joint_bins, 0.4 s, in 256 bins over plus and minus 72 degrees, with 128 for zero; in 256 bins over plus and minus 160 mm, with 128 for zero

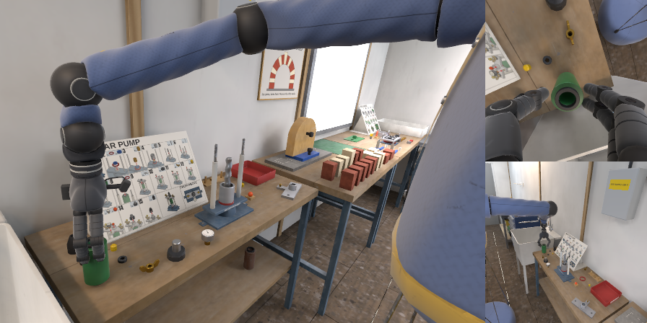R joints 87 -1 -112 79 -68 0 18, 738 192 106, 0 0 -100, -89 46 0, 61, tips 0 -43 177, 15 41 178, -15 41 178. Torso joints 808. Base. Camera 149 402 528, 59 -74 -33, -76 -65 9

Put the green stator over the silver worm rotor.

128 128 128 128 128 128 128 81 128 134 128 128 122 128 128 122 128 128 128 128 128
